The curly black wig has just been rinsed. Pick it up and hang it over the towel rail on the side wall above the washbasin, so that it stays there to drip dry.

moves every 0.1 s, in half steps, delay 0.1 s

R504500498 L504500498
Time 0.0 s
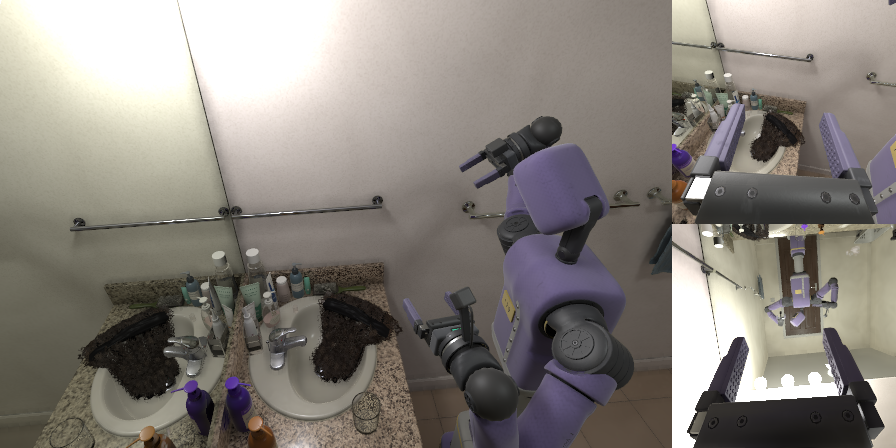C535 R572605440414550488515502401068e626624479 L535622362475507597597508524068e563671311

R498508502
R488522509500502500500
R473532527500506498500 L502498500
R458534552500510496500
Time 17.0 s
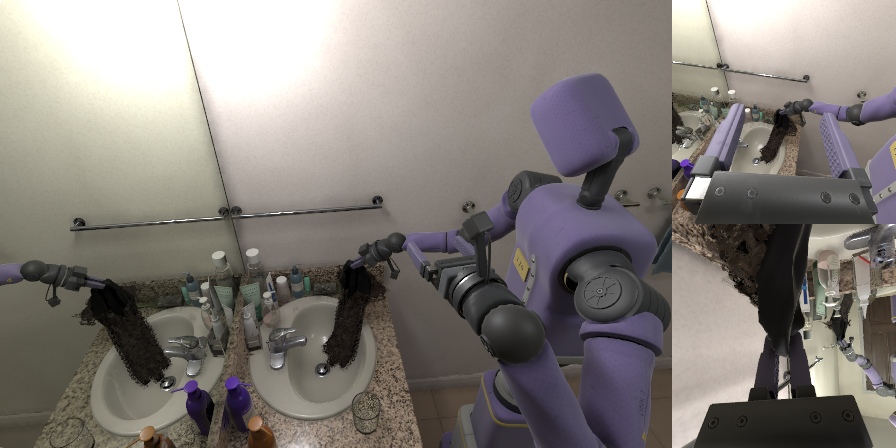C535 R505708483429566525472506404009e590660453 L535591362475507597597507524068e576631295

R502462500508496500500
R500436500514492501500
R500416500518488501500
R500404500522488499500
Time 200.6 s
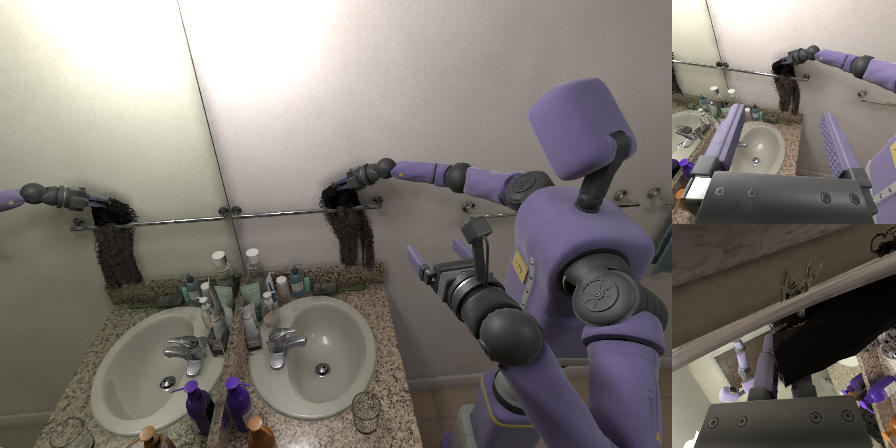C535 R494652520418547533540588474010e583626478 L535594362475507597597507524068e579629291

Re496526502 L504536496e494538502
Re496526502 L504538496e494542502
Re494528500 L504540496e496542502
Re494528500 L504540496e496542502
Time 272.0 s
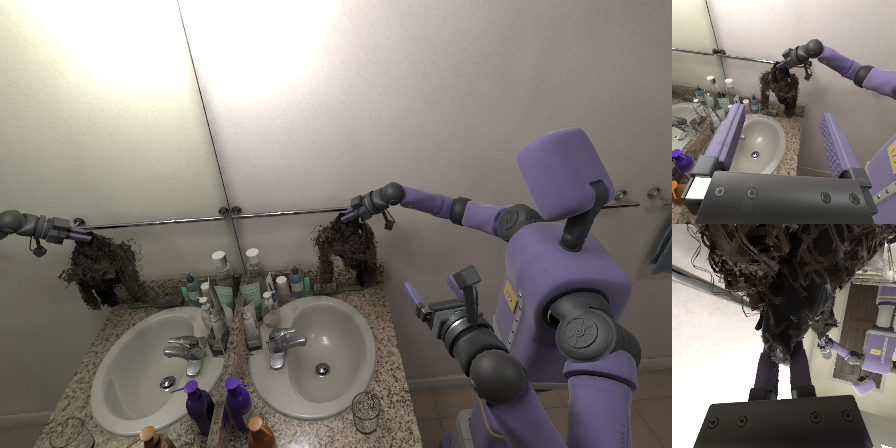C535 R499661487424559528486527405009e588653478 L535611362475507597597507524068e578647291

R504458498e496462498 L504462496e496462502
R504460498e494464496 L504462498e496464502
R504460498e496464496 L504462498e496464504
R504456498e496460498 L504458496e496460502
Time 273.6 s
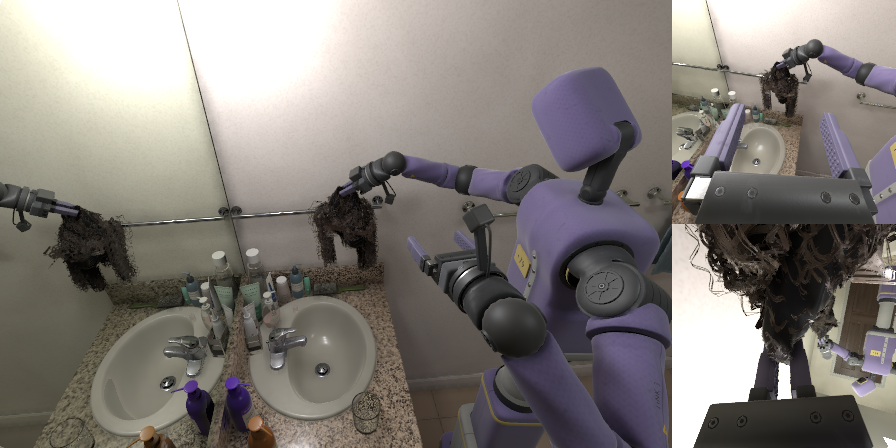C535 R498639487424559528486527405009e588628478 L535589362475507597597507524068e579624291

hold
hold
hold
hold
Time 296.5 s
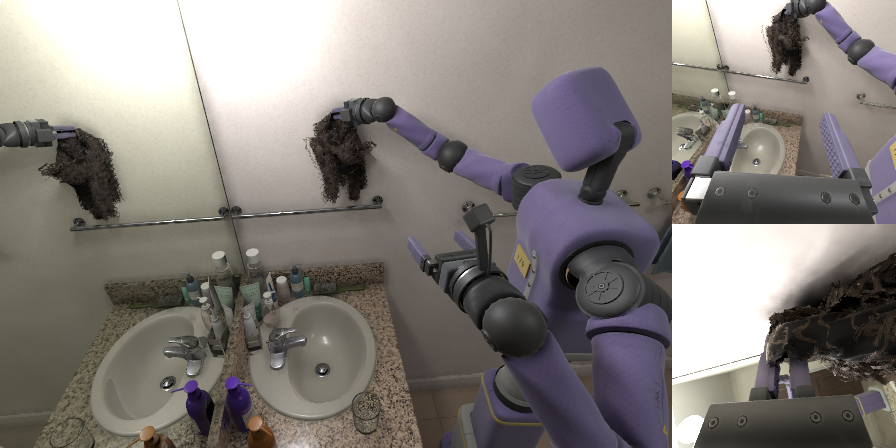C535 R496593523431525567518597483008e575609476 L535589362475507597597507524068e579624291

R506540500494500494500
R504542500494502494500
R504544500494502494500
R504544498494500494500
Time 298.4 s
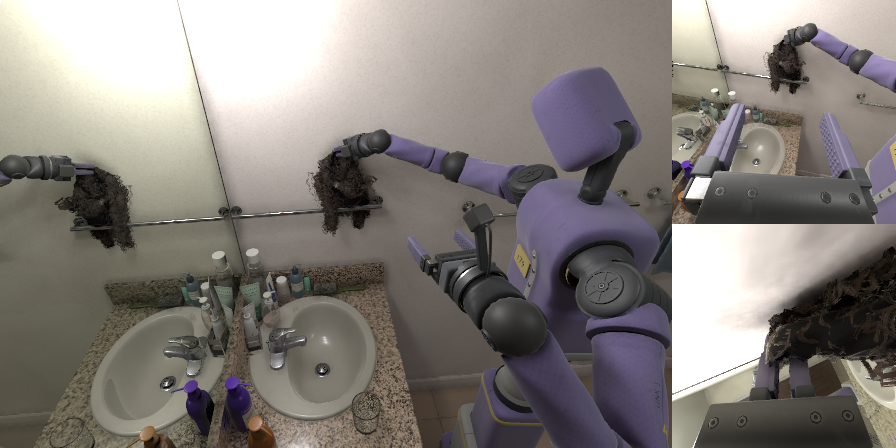C535 R496623523435542564530591471008e579617477 L535589362475507597597507524068e579624291

hold
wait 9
R504490498502494502500
R504482498504486504500
R502482498504478504500
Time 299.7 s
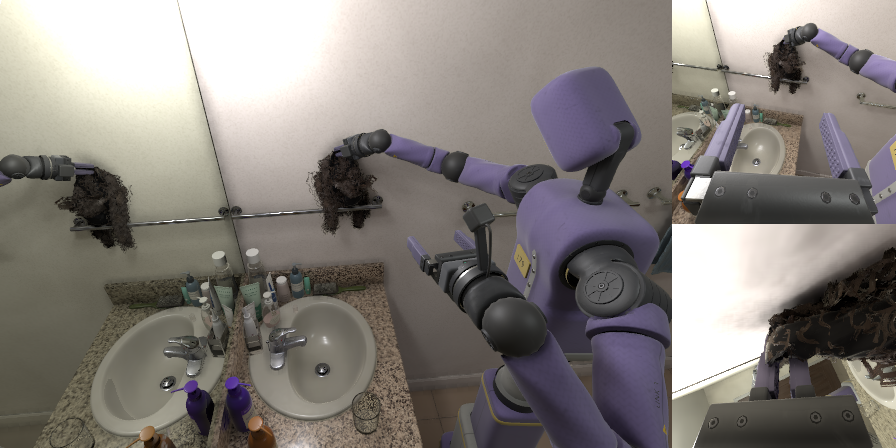C535 R496623523434541563530591472008e580617477 L535589362475507597597507524068e579624291

R500486500504474506500
R500492500504476506500
R502496500504484504500
R504496498502492502500
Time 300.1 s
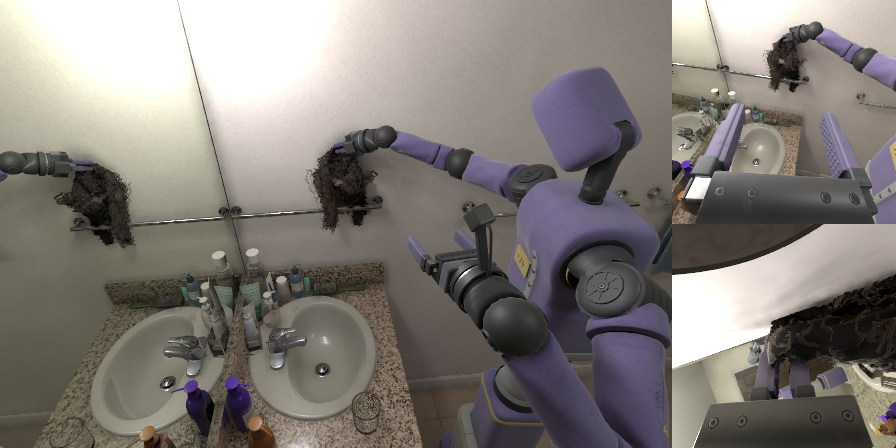C535 R495620524422537551531593479008e583616479 L535589362475507597597507524068e579624291

hold
R504498500
R504498500502500502500
hold
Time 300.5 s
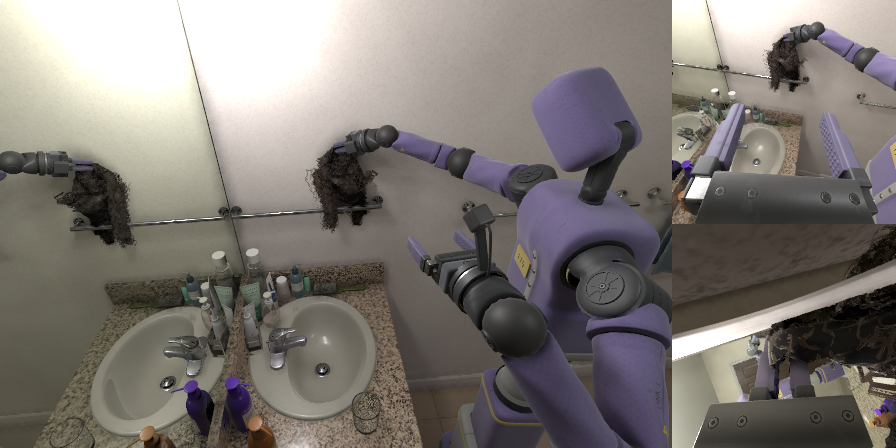C535 R495620524420536549531593481008e584616479 L535589362475507597597507524068e579624291

hold
hold
hold
hold
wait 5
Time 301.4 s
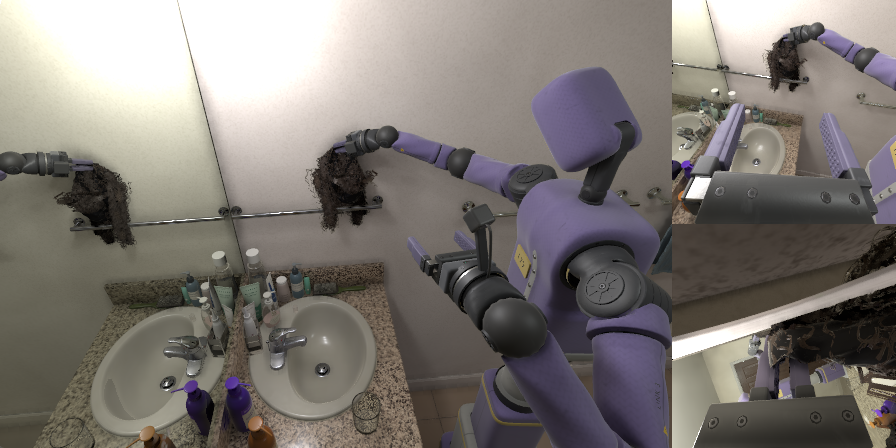C535 R495620524420536549530593482008e584616480 L535589362475507597597507524068e579624291

hold
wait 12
R507494476
R508492454
R507494446
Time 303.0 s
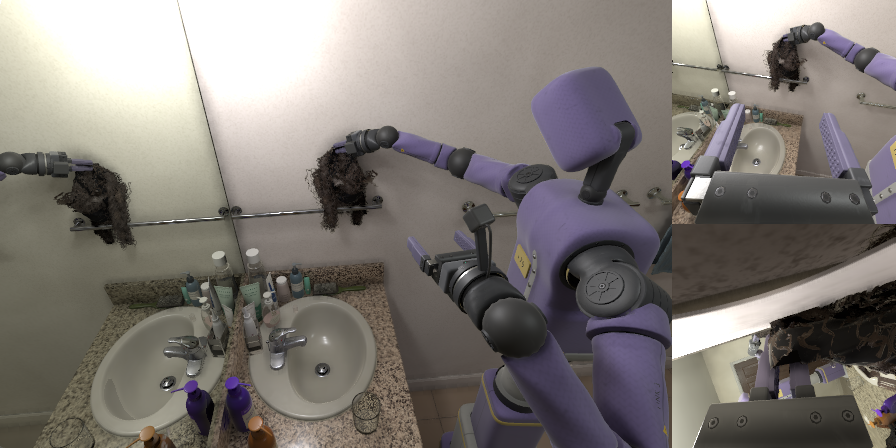C535 R495620522420535549530594482008e585616480 L535589362475507597597507524068e579624291

R508494452
R503496486
R501500526
R500506544
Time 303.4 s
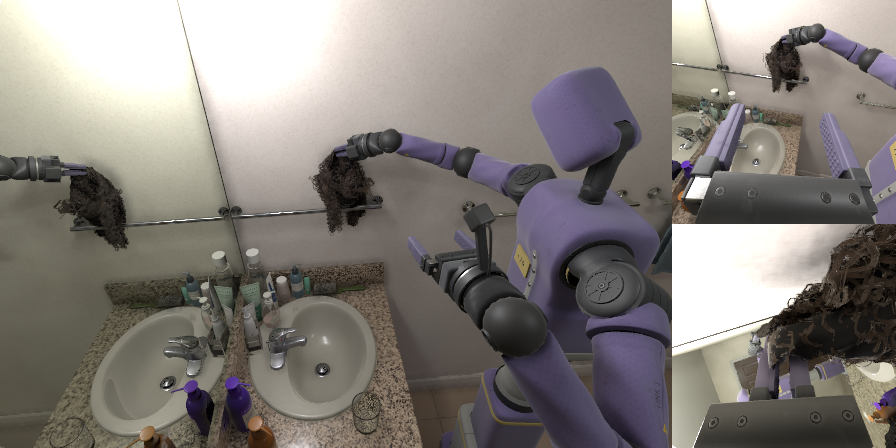C535 R496619515420535549530594482008e587616481 L535589362475507597597507524068e579624291

R500516546
R503534528
R504548506
R506538498
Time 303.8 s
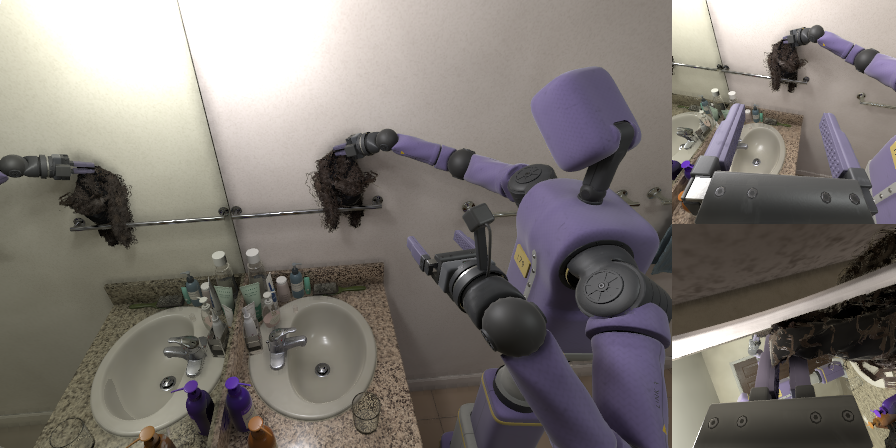C535 R495624524420535548530594482008e584617480 L535589362475507597597507524068e579624291

R506518498
R504506500
hold
R504498498
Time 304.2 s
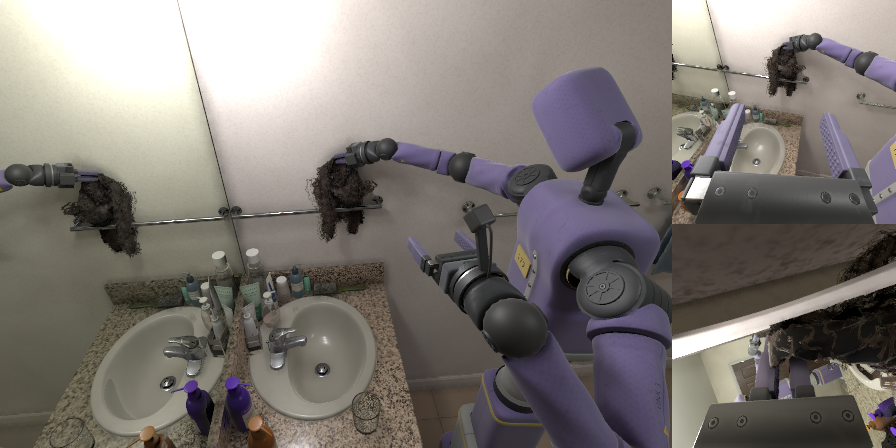C535 R495630524420535549530594482008e585619479 L535589362475507597597507524068e579624291

hold
hold
hold
hold
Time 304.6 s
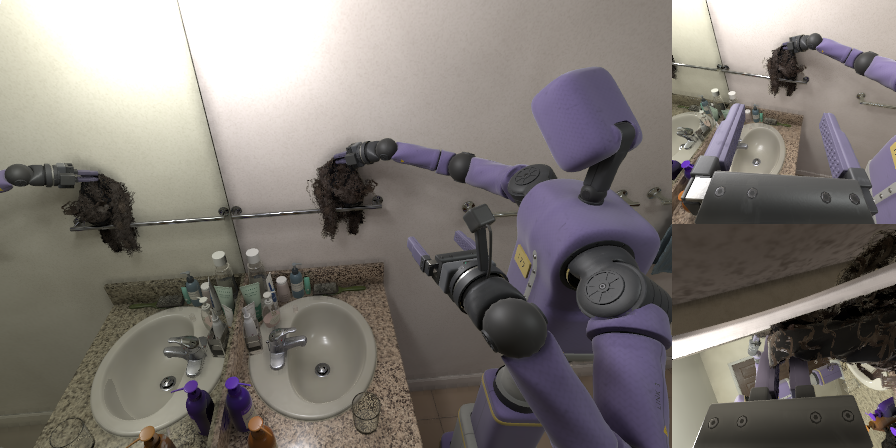C535 R495630524420535549530594482008e585619479 L535589362475507597597507524068e579624291

hold
hold
hold
hold
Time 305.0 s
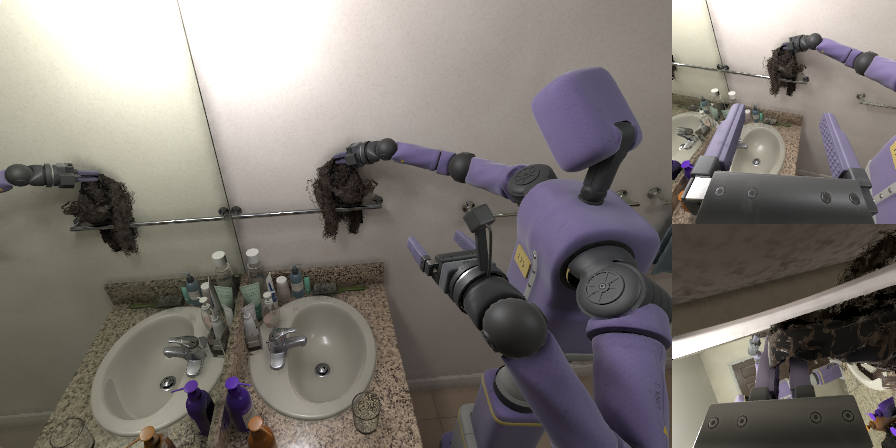C535 R495630524420535549530594482008e585619479 L535589362475507597597507524068e579624291

hold
hold
hold
hold
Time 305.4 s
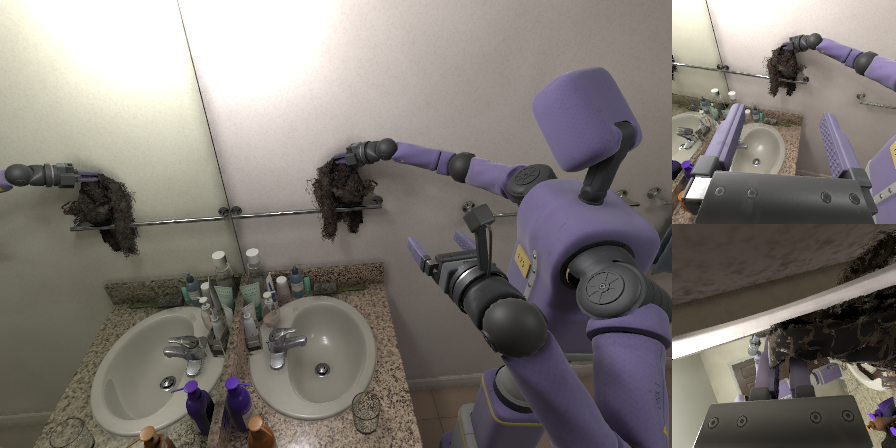C535 R495630524420535549530594482008e585619479 L535589362475507597597507524068e579624291

hold
hold
hold
hold
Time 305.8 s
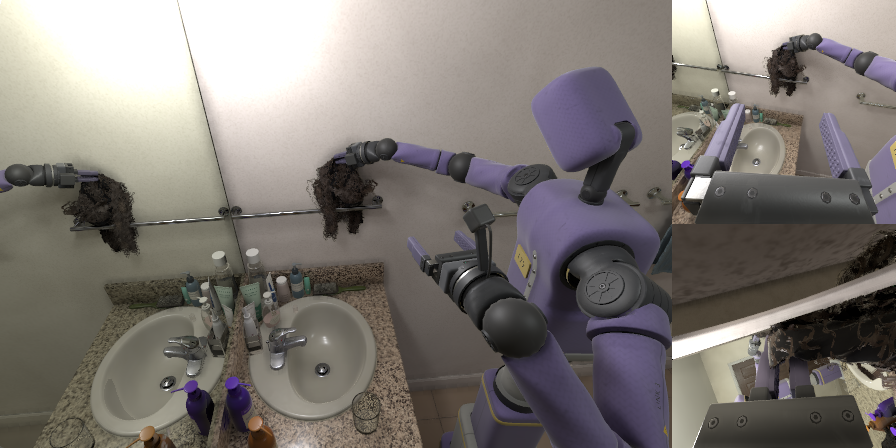C535 R495630524420535549530594482008e585619479 L535589362475507597597507524068e579624291

hold
hold
hold
hold
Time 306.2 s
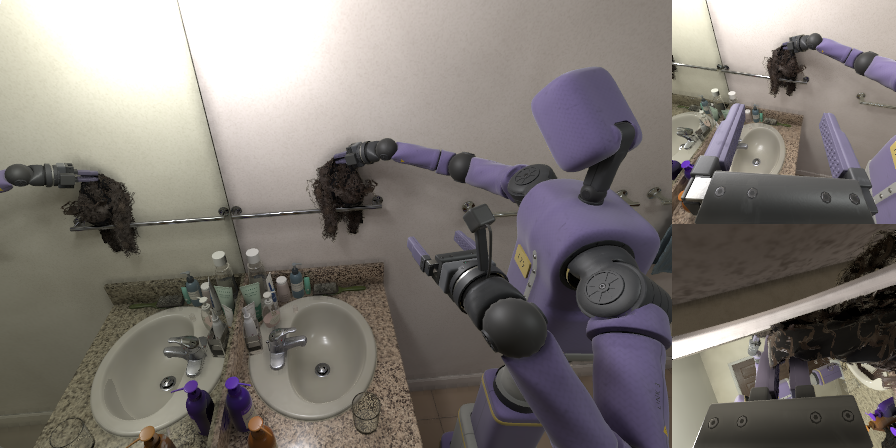C535 R495630524420535549530594482008e585619479 L535589362475507597597507524068e579624291

hold
hold
hold
hold
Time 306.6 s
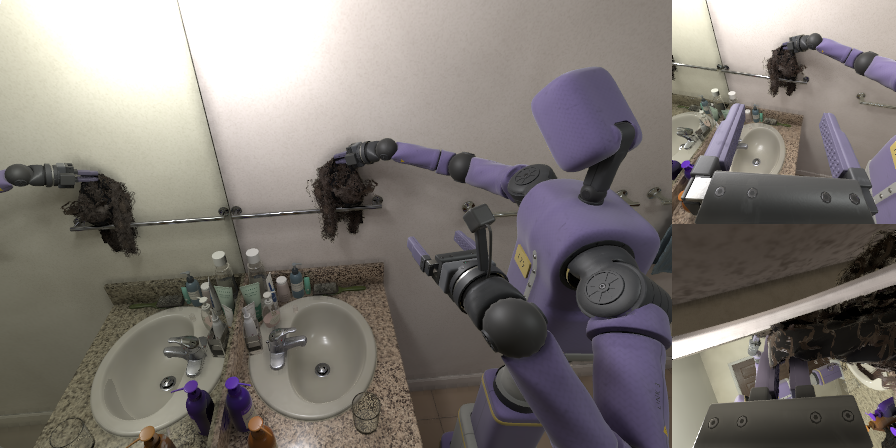C535 R495630524420535549530594482008e585619479 L535589362475507597597507524068e579624291

hold
hold
hold
hold
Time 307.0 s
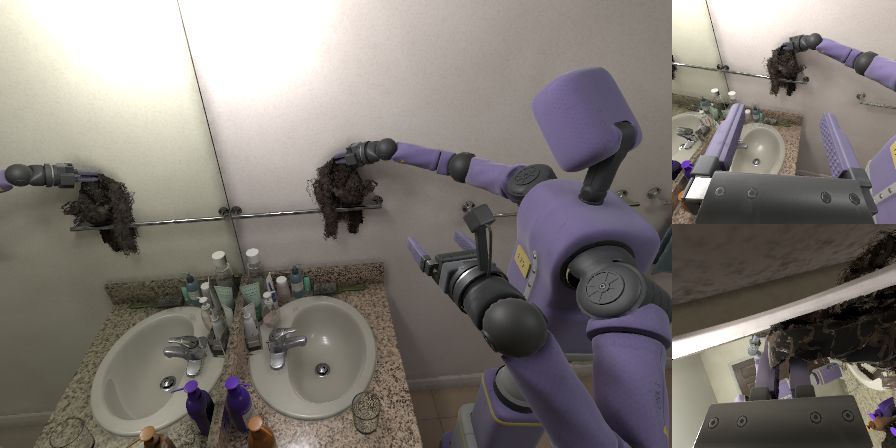C535 R495630524420535549530594482008e585619479 L535589362475507597597507524068e579624291

hold
hold
hold
hold
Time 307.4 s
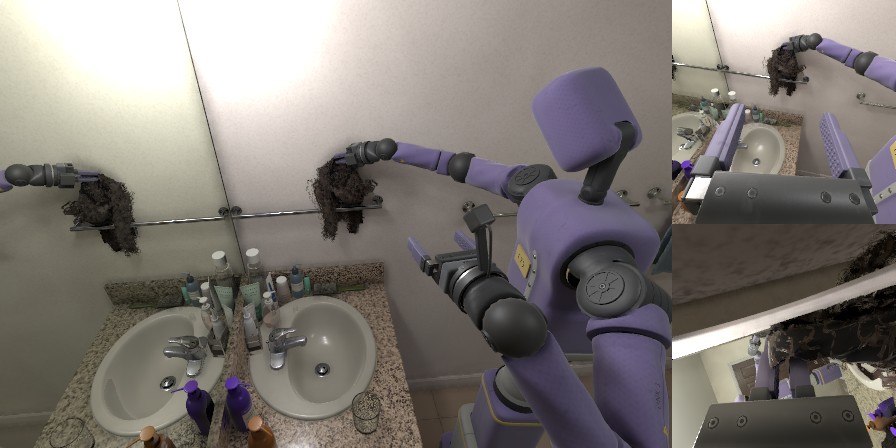C535 R495630524420535549530594482008e585619479 L535589362475507597597507524068e579624291

hold
hold
hold
hold
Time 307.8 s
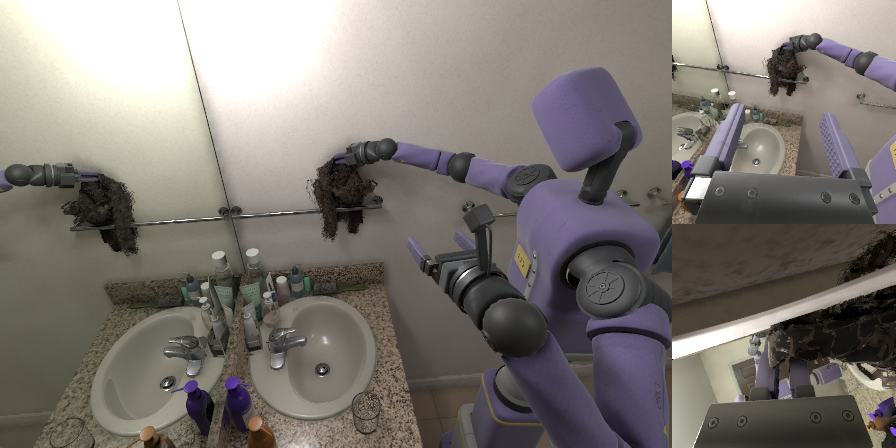C535 R495630524420535549530594482008e585619479 L535589362475507597597507524068e579624291

hold
hold
hold
hold
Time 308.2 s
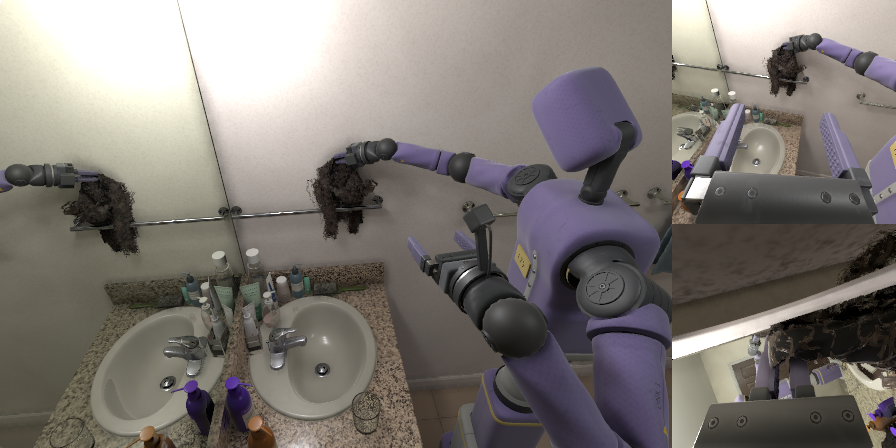C535 R495630524420535549530594482008e585619479 L535589362475507597597507524068e579624291

hold
hold
hold
hold
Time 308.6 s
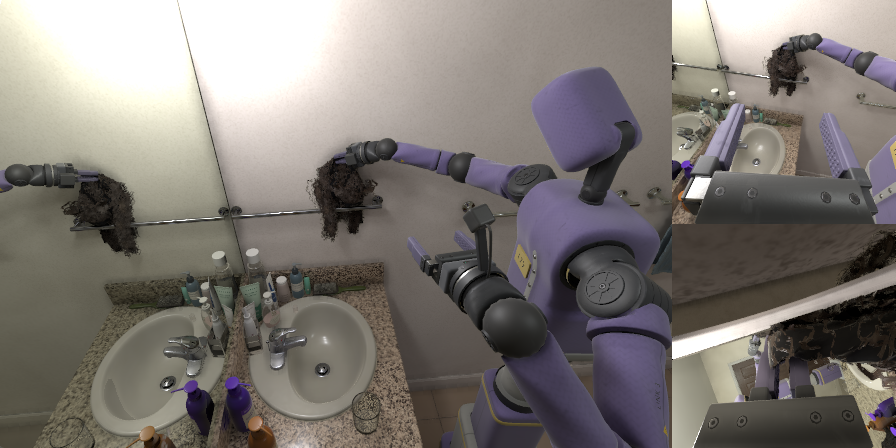C535 R495630524420535549530594482008e585619479 L535589362475507597597507524068e579624291

hold
R506508498500500498500
R506520498498502496500
R504526500
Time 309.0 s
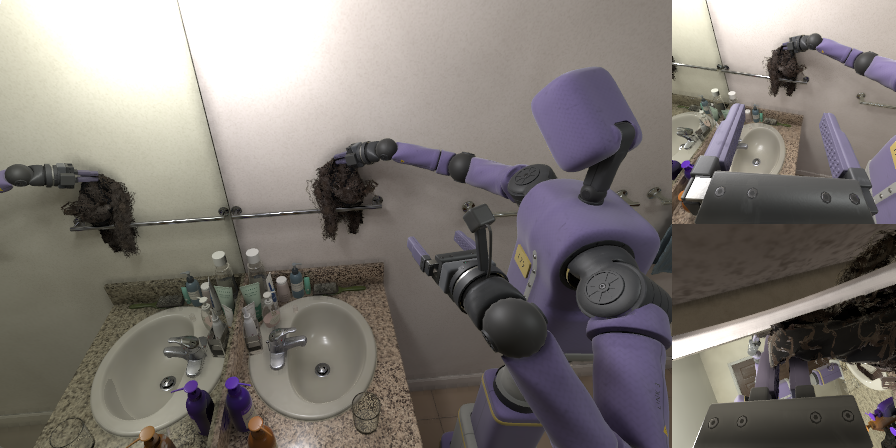C535 R495631524420536549531593482008e585619479 L535589362475507597597507524068e579624291

R504528500498502496500
R504530498498502496500
R506532498498502496500
R506530500498502494500
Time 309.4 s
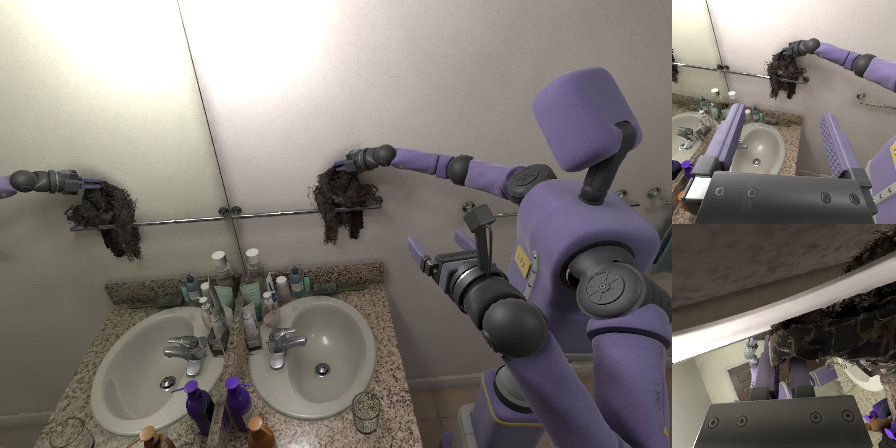C535 R495637524422539549533592479008e584621479 L535589362475507597597507524068e579624291

R504530500498502494500
R504526498498502496500
R506522498498502498500
R506512498
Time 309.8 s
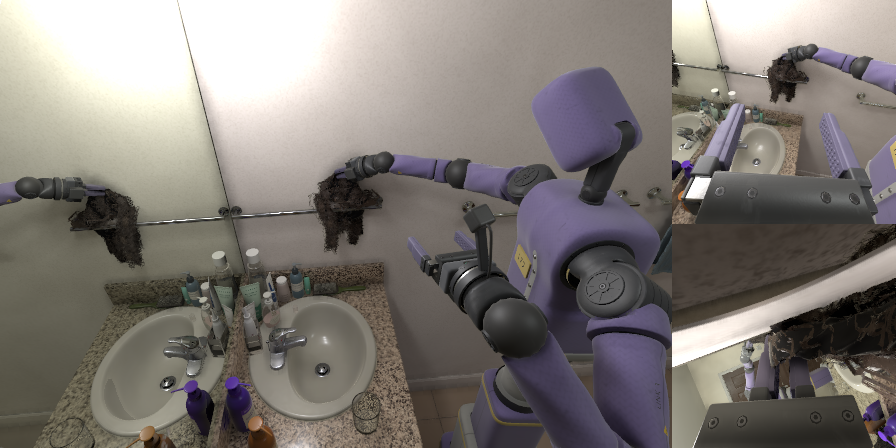C535 R495644524424543549536590477008e583623477 L535589362475507597597507524068e579624291

hold
hold
hold
hold
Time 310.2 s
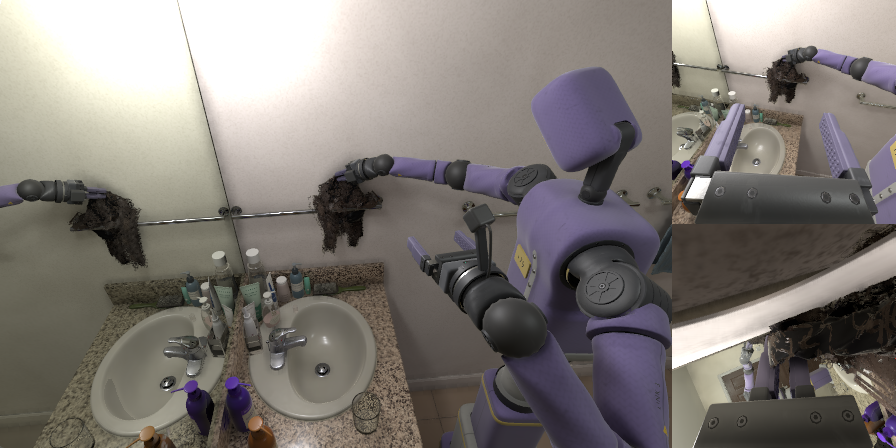C535 R495646524425543549536590476008e583624477 L535589362475507597597507524068e579624291

hold
hold
hold
hold
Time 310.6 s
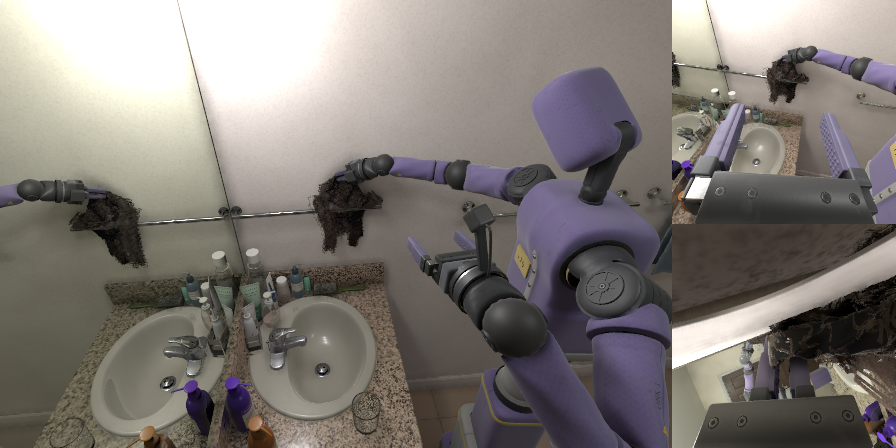C535 R495646524425543549536590476008e583624477 L535589362475507597597507524068e579624291

hold
hold
hold
hold
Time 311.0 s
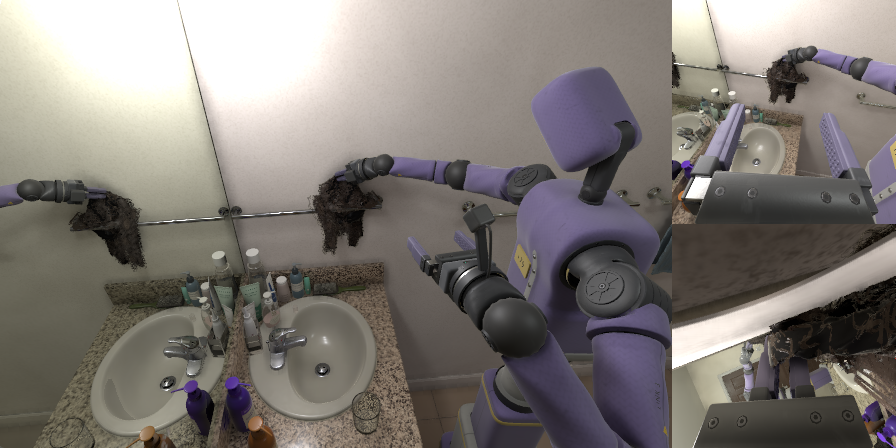C535 R495646524425543549536590476008e583624477 L535589362475507597597507524068e579624291

hold
hold
hold
hold
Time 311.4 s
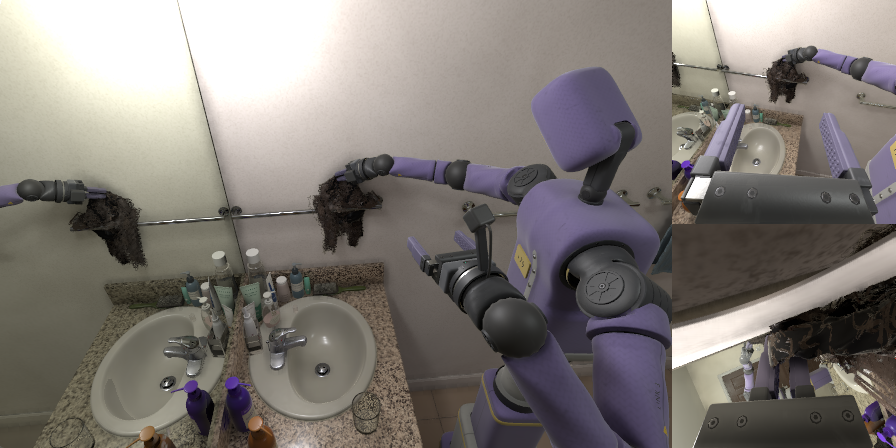C535 R495646524425543549536590476008e583624477 L535589362475507597597507524068e579624291

hold
hold
hold
hold
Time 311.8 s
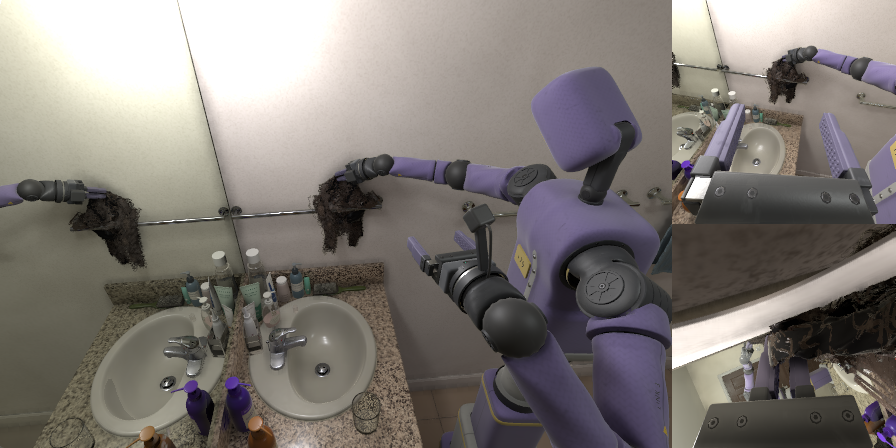C535 R495646524425543549536590476008e583624477 L535589362475507597597507524068e579624291

hold
hold
hold
hold
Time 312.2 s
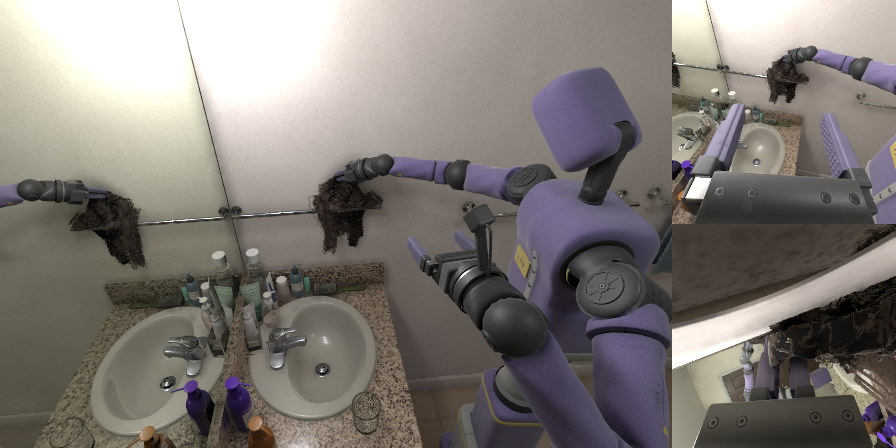C535 R495646524425543549536590476008e583624477 L535589362475507597597507524068e579624291

hold
hold
R504496498 L506506498
Re492510496 L504514498e496516502
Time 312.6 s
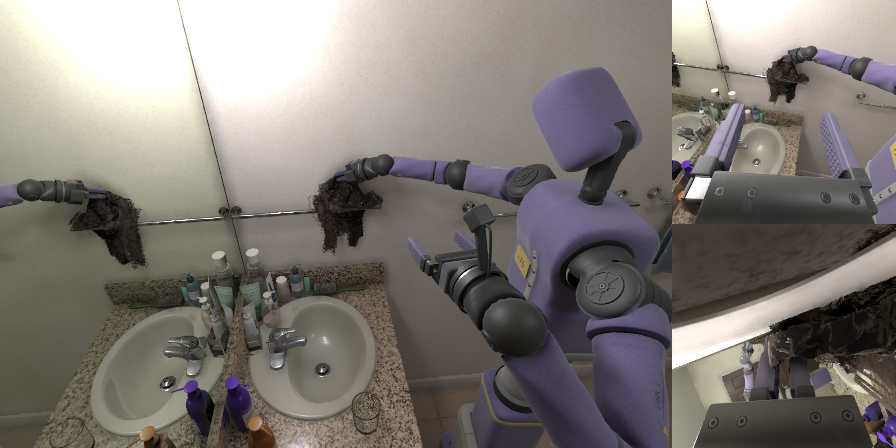C535 R495646524425543549536590476008e583624477 L535589362475507597597507524068e579624291

Re492518498 L504520498e492524502
Re494520500 L504524498e494528502
Re492520500 L504528498e496530502
Re492522500 L504532498e496534502
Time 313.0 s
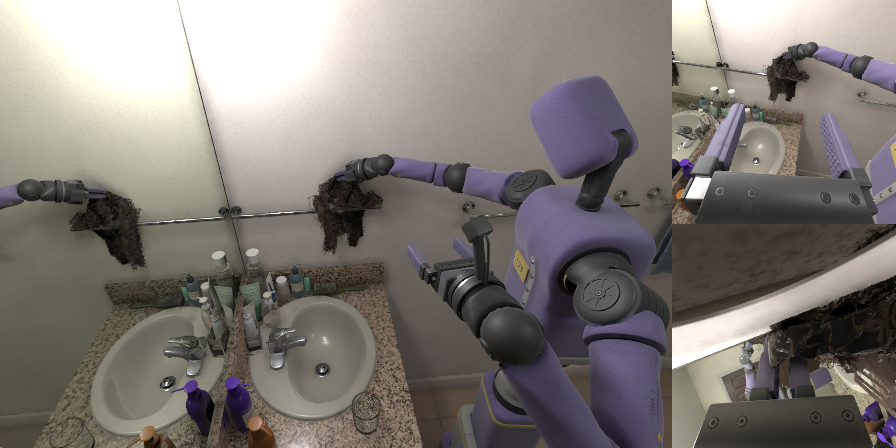C535 R495646524425543549536590476008e583627478 L535593362475507597597507524068e579629291

Re492524500 L504536498e496538502
Re490524500 L504540498e498540502
Re490524498 L506540498e498540502
Re488524499 L506540498e498540500
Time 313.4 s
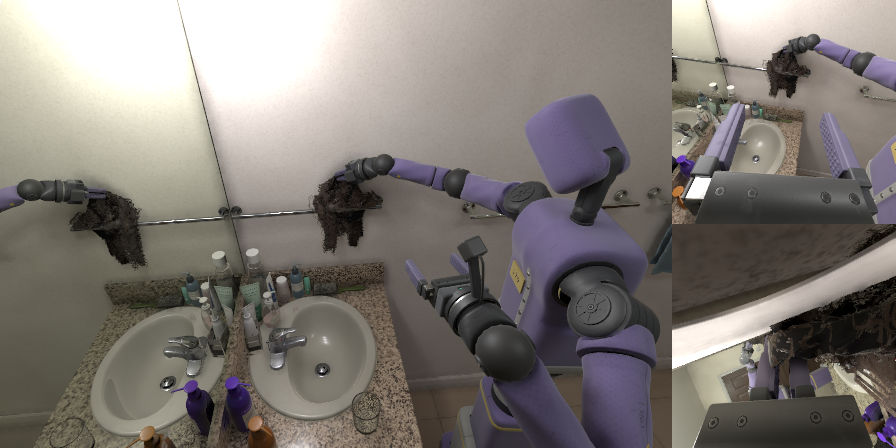C535 R495646524425543549536590476008e583632478 L535602362475507597597507524068e579637291

Re488526499 L504538498e496540500
Re486526497 L504536498e494538502
Re486524497 L504532498e494536502
Re486524497 L504528498e492532500
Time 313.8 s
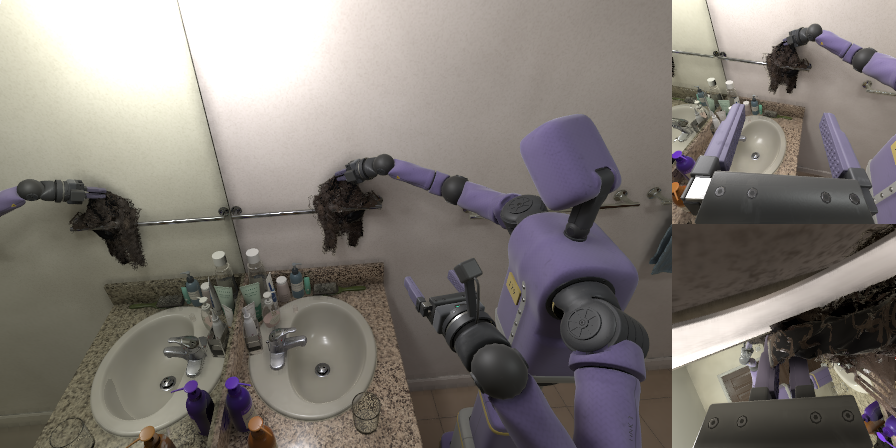C535 R495646524425543549536590476008e582637479 L535610362475507597597507524068e579645291

Re486520495 L504524496e492526500
R504498498 L504518496e492520504
L504510498
hold
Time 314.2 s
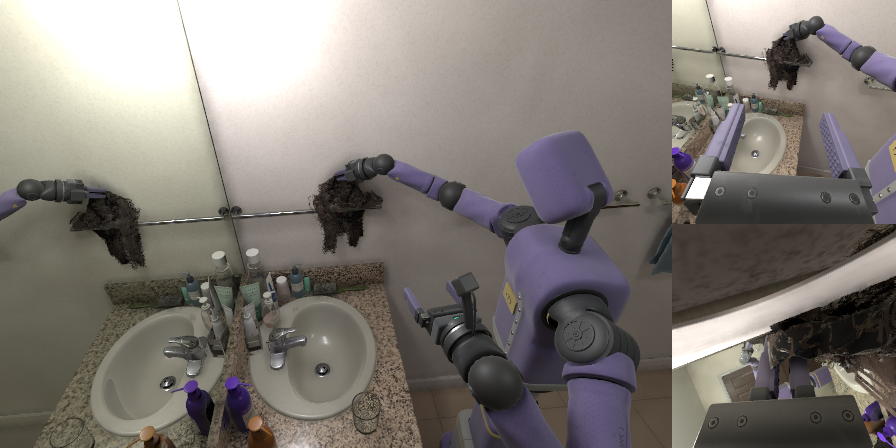C535 R495646524425543549536590476008e580641479 L535616362475507597597507524068e579651291

hold
L504502498
hold
hold
